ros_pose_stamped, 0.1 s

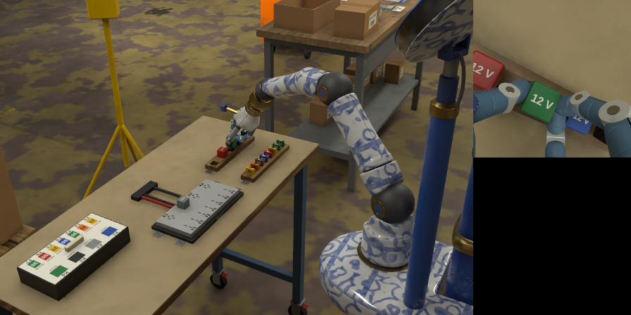R 693 -233 54, 54 0 -84, 0 -100 0, 16, tips 0 -30 145, 4 8 142, -5 8 143. Base. Camera -268 1287 1023, 46 -73 -50, -86 -51 -3
pose: {position: {x: 0.6925, y: -0.2326, z: 0.0537}, orientation: {x: -0.960, y: 0.002, z: -0.281, w: 0.000}}
gripper: {position: 0.0158}
thumb: {thumb_x: 0.0000, thumb_y: -0.0297, thumb_z: 0.1453}
index: {index_x: 0.0039, index_y: 0.0077, index_z: 0.1417}
middle: {middle_x: -0.0054, middle_y: 0.0076, middle_z: 0.1425}
base: {forward: 0.0000, left: 0.0000, turn_left: 0.000}

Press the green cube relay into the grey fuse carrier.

pose: {position: {x: 0.6871, y: -0.2105, z: 0.0775}, orientation: {x: -0.960, y: 0.007, z: -0.281, w: -0.001}}
gripper: {position: 0.0385}
thumb: {thumb_x: 0.0000, thumb_y: 0.0125, thumb_z: 0.1187}
index: {index_x: -0.0296, index_y: -0.0173, index_z: 0.0998}
middle: {middle_x: 0.0304, middle_y: -0.0175, middle_z: 0.0994}
